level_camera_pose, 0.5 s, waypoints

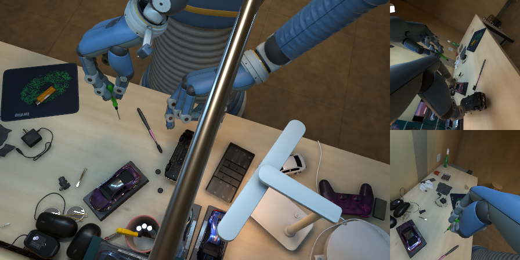R -158 745 472, 1 97 -23, -94 9 32, 0, tips 27 62 197, 42 84 199, 11 90 200, -19 69 90. L 45 859 436, -26 80 -54, 96 28 -5, 57, tips 26 -18 198, 26 -132 200, 11 -70 120, -18 -65 107. Camera 993, 6 90 44, 100 -6 0
R460686368501597477406509532000t500500500i500500500m500500500r500500500 L511715359474580446596528495057t500500500i500500500m500500500r500500500

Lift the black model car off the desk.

R460687368502598479484521596000t497509497i499499500m500492496 L510725355472565429595507469057
